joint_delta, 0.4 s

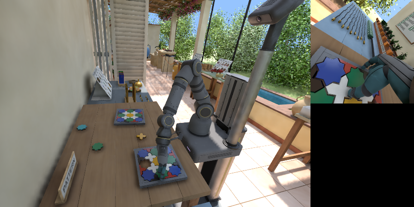R joints 20 22 51 123 26 15 -65, 385 254 34, 0 -1 -100, 40 92 0, 40, tips 13 4 105, 13 77 106, 6 38 59. Torso joints 526. Base. Camera 555 651 561, -25 -87 -43, -97 25 7

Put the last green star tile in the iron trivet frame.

R529471511489515531506499i500499500m500499504
